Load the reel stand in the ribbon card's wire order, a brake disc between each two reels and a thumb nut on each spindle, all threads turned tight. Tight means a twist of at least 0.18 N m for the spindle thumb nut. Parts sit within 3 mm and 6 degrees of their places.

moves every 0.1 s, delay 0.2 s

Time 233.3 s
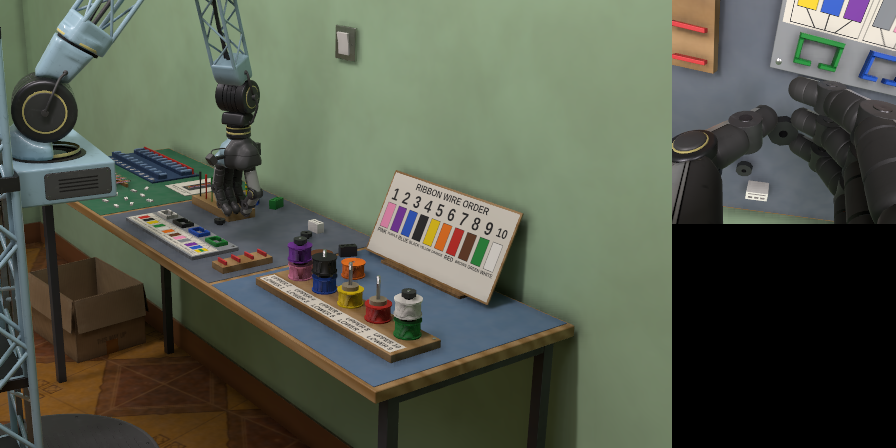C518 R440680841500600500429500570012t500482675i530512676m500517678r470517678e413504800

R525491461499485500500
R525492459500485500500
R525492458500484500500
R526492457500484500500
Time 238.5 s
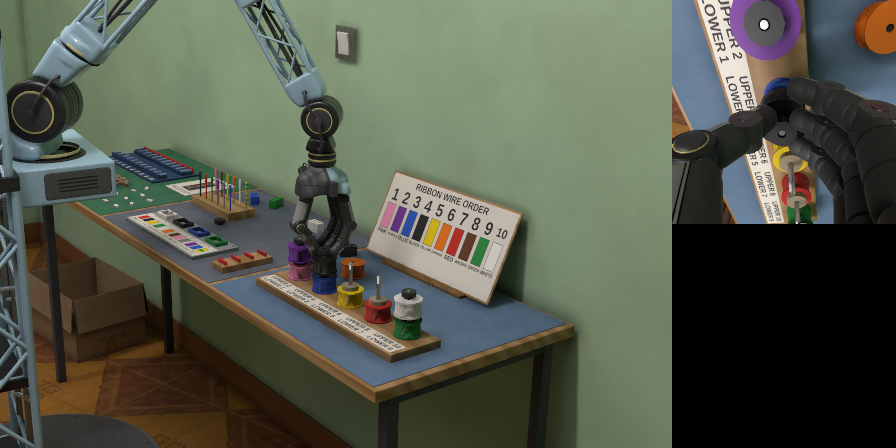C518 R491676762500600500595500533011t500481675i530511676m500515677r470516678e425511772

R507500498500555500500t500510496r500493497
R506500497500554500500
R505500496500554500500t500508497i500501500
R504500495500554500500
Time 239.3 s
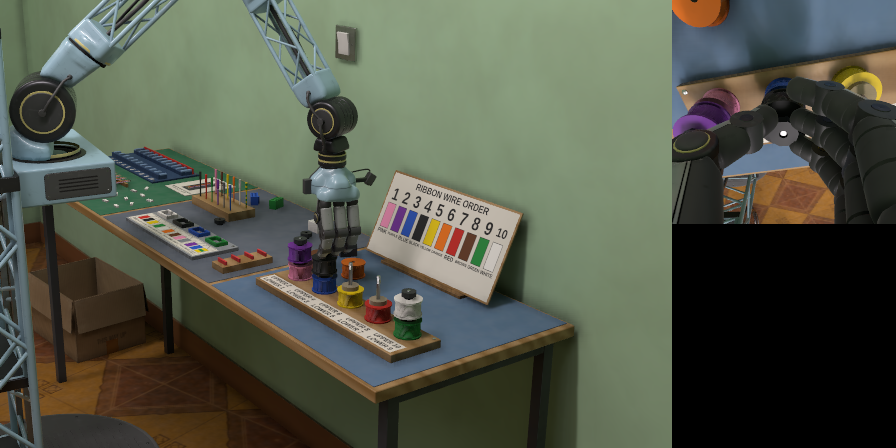C518 R496676760500600500539500408010t500482675i530511676m500516677r470517678e431517794

R496500495500554500500
R495500495500553500500r500490497e503513526
R494501496500552500500e503514527
R493501498500551500500e503513525
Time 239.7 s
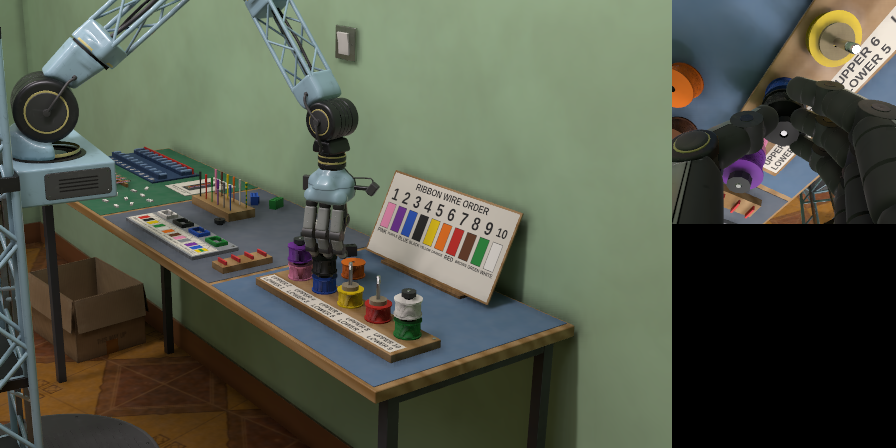C518 R496676756500600500453500412010t500483675i530511676m500516677r470517678e432522803

R492501499501550500500e503512523
R492501501501549500500
R492501502500549501500
R492501503500549501500
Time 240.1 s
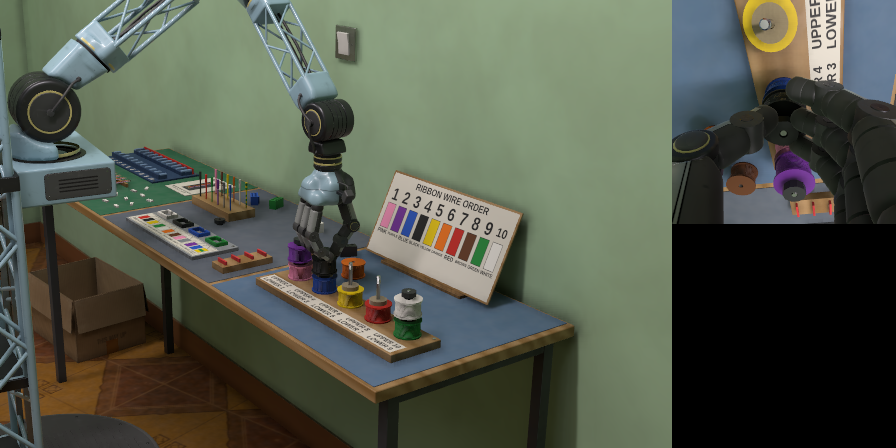C518 R494676754501600500405500467011t500482675i530510676m500516677r470517678e434527813

R493501505500548500500
R494501505501543500500
R496501505501526500500
R498501503500510501500
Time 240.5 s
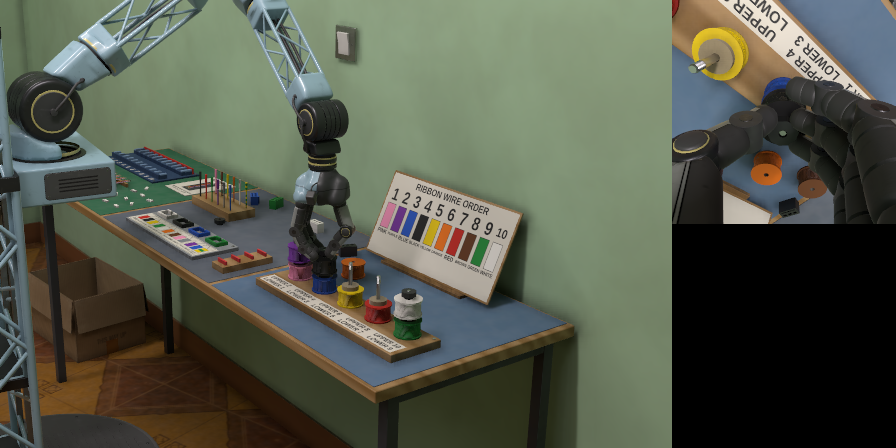C518 R491676754500600499407501537011t500482675i530510676m500516677r470516678e434532823

hold
R500501503
Rt500507497m500497499r500495498
Rt500502500m500499500r500498500
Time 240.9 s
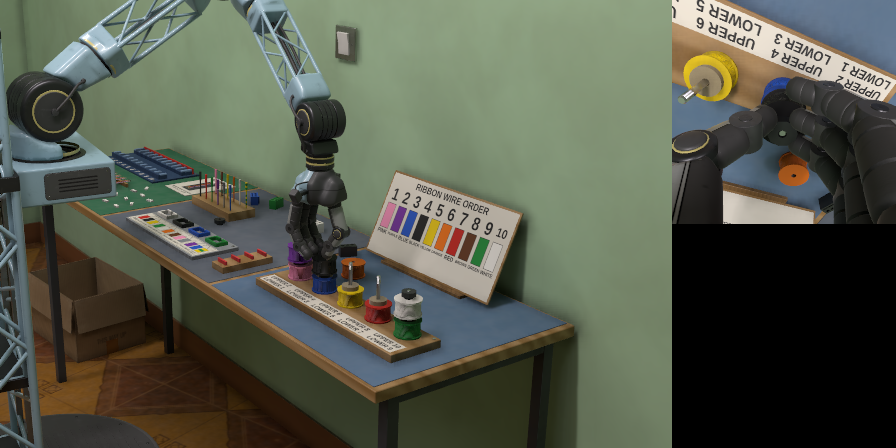C518 R490676755500600499419500559011t500481675i530510676m500515677r470516678e434535826

Rt500499500m500501500r500501500
Ri500501500
Ri500502500m500501500r500501500
R500501502t500499500m500501500r500501500
Rt500497499i500504500m500504500r500504500
Rt500492500i500511501m500509500r500509500
R500501502500495500500t500487500i500515502m500514500r500511500
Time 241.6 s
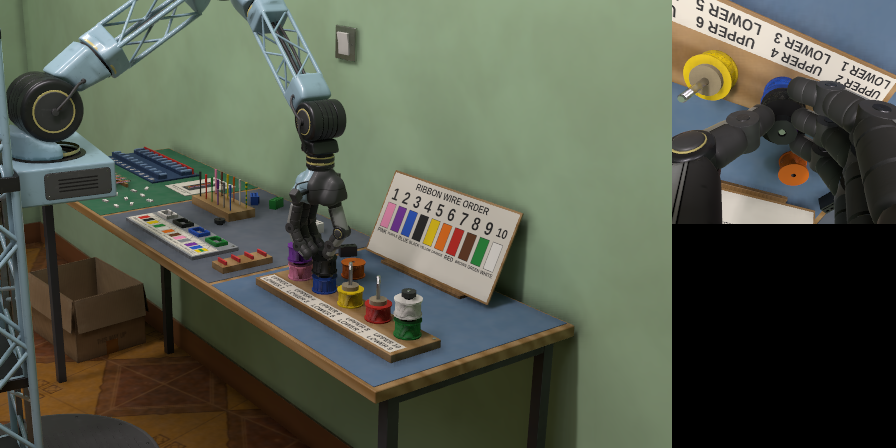C518 R490676755500600499419500559015t500479676i530512676m500517678r470518678e434535826

R502501501500478500500t500487500i500514502
R504500500500461500500t500494500m500506500r500505500
R505499500500453500500t500499500m500501500e499487480
R505499502500451500500t500502500i500502500m500499500e498487481
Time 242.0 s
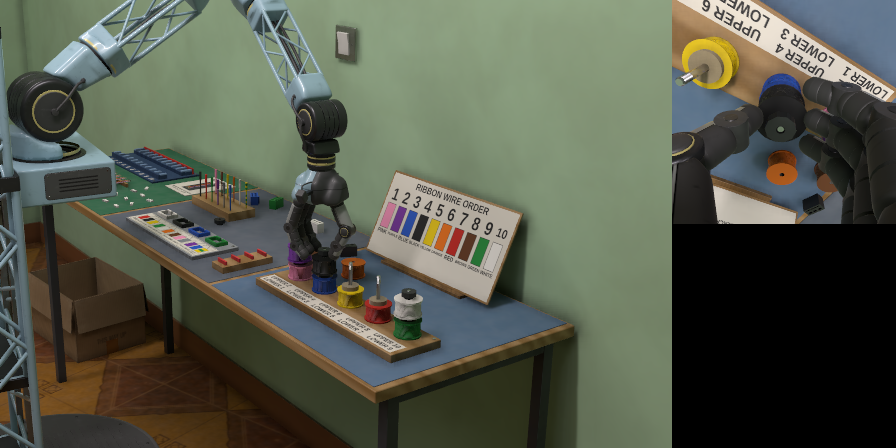C518 R491676756500600500409500541040t500467676i530526678m500530678r470528678e434534825

R504499504500451500500e497486480
R503499504500451500500e496485479
R501499504500451500500e495485478
R499499505500450500500e495485477
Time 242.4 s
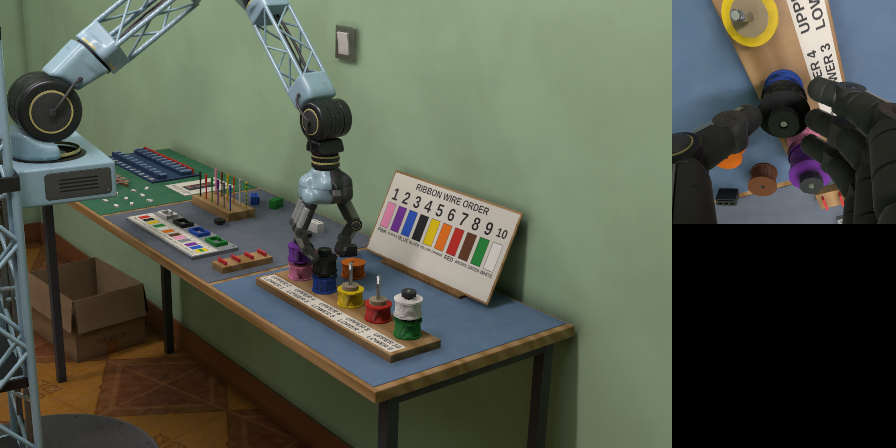C518 R493676757500600500404500471039t500467676i530529678m500530678r470529678e433528817

R498499504500449500500e495485476
R498499503500449500500e495486475
R499499501500449500500
R500499500500449500500
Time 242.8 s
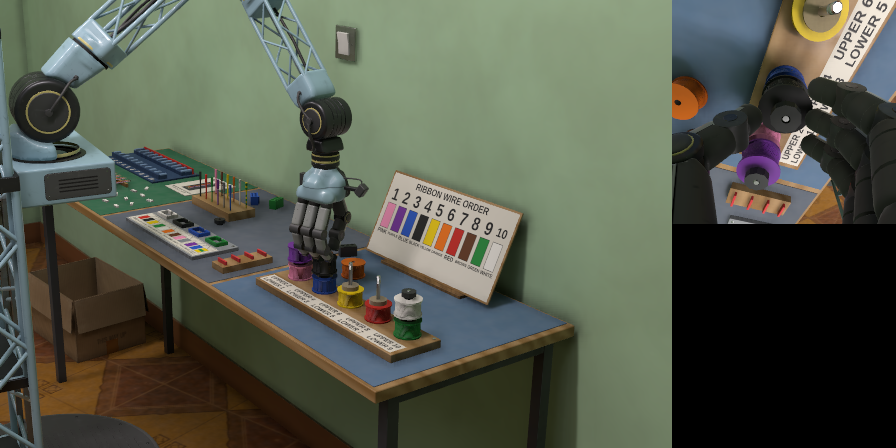C518 R493676759500600500449499414039t500468676i530529678m500530678r470529678e431522807

R500500500500448500500
R500500500501447500500
R499500500500447500500
R499499499500447500500
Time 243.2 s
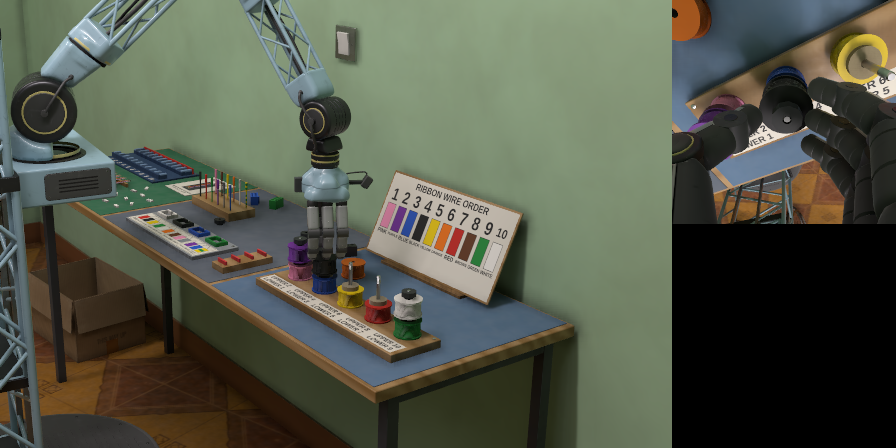C518 R493676759500600499522499402039t500468676i530529678m500530678r470529678e429517796

R500499500500446500500
R500499499500445500500
R500500499500444500500
R500500500500444500500
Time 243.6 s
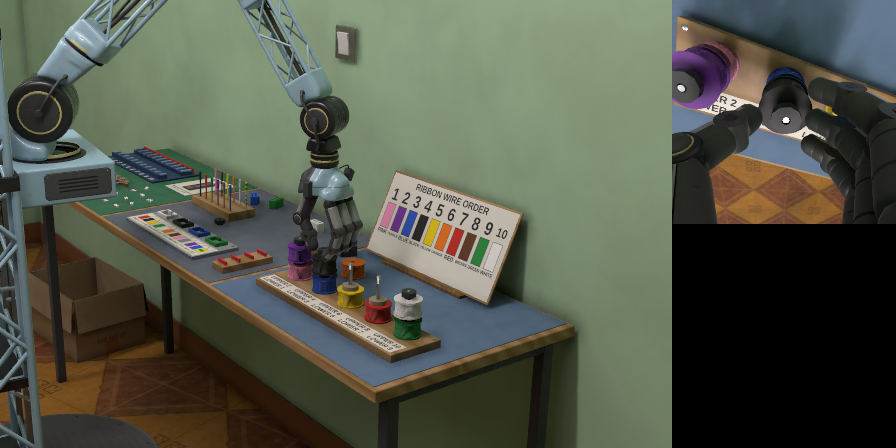C518 R492676759500600499585500447039t500468676i530529678m500530678r470529678e427513785

R500500499500444500500
R500500499500444500500
R500500499500444501500
R500500500500444501500
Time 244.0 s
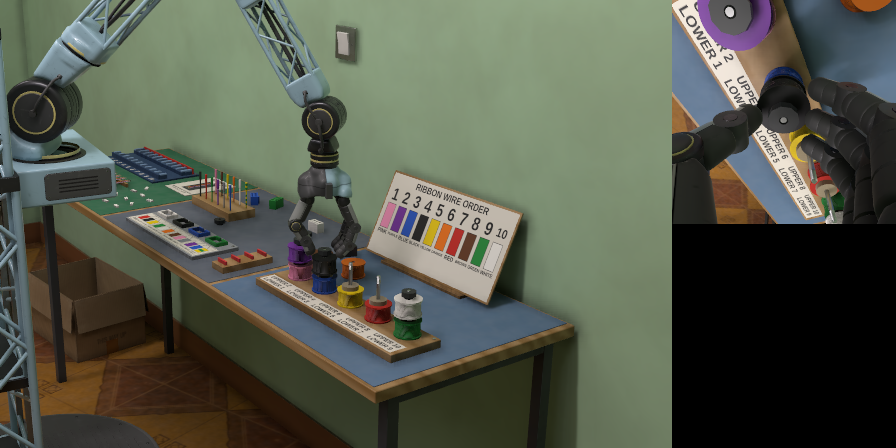C518 R492676758500600500596500526039t500468676i530529678m500530678r470529678e426512773

R500500500500444500500
R500500500500445500500
R500500499500445500500
R500500500500444500500
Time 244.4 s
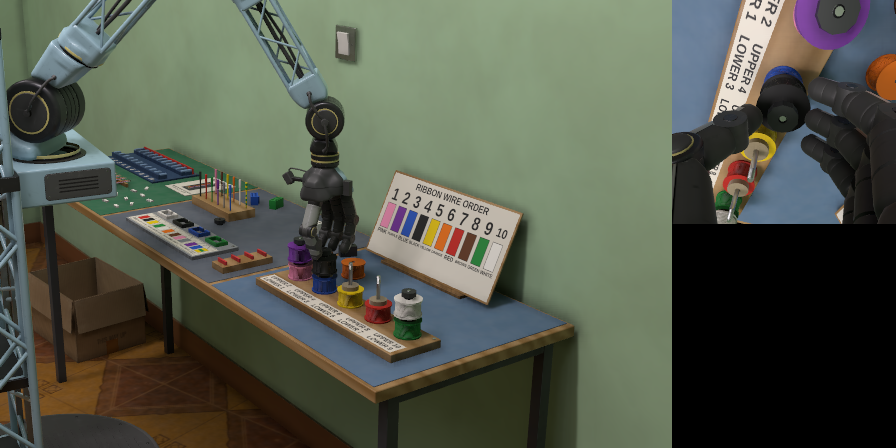C518 R492676758500600500546500589039t500468676i530529678m500530678r470529678e425512761

R500500499500444500500
R500499500500445500500
R501500500500446500500
R500500500500447500500
